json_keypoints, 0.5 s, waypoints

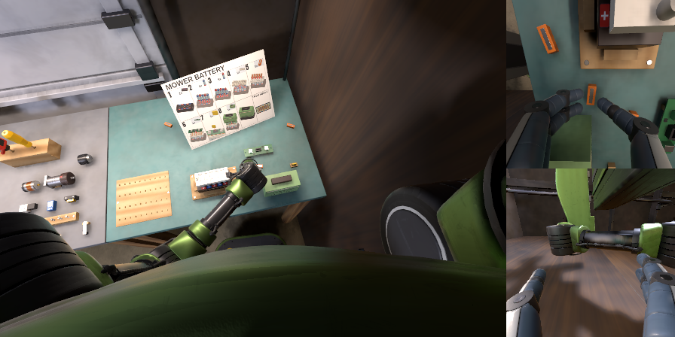R -1 -227 1275, -13 -2 99, -99 3 -13, 126, tips 0 -75 146, 12 74 147, -12 74 147. L 381 -30 902, -3 0 -100, 100 -1 -3, 19, tips 0 18 145, 12 -18 146, -12 -18 146. Base. Head -7 68. Camera 86 -7 1794, 37 -4 -93, -12 -99 0
{"right": {"points": [14.5, -224.8, 1156.1, 71.2, -229.0, 1284.6, -73.6, -225.3, 1265.5], "thumb": [0.0, -74.9, 145.6], "index": [11.5, 73.7, 146.7], "middle": [-11.5, 73.7, 146.7]}, "left": {"points": [384.6, -30.2, 1022.0, 400.5, -29.9, 901.4, 361.3, -29.5, 902.6], "thumb": [0.0, 18.2, 144.9], "index": [11.5, -18.3, 146.2], "middle": [-11.5, -18.0, 146.0]}, "base": [0.0, 0.0, 0.000], "head": [-0.120, 1.191]}

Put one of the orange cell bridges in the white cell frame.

{"right": {"points": [14.6, -224.9, 1156.1, 71.2, -229.1, 1284.6, -73.6, -225.4, 1265.5], "thumb": [0.0, -74.8, 145.6], "index": [11.5, 73.6, 146.8], "middle": [-11.5, 73.6, 146.8]}, "left": {"points": [383.6, -29.3, 1008.0, 402.0, -29.1, 887.3, 357.8, -28.7, 888.7], "thumb": [0.0, 20.7, 146.0], "index": [11.5, -20.4, 146.8], "middle": [-11.5, -19.0, 146.4]}, "head": [-0.121, 1.189]}
